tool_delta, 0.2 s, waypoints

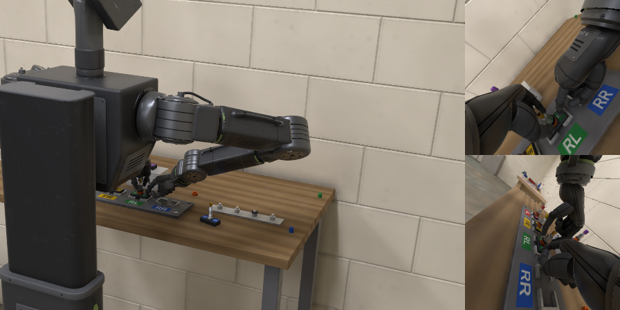R -173 690 1613, -16 97 16, -67 -22 71, 0, tips 27 65 79, 24 93 102, 5 34 54, -8 32 49, -19 31 45. L -237 653 1652, 0 100 0, -56 0 -83, 11, tips 12 -22 104, 13 -56 105, 6 -37 62, -8 -34 55, -18 -33 50. Base. Camera 1567, 2 31 95, 100 -5 0

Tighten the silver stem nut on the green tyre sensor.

R500499504501500500500t500501500i499491503m500500501r500500500l500500501 L499500499500499489499t500499500i500500500m500500500r500500500l500500500 B500499500
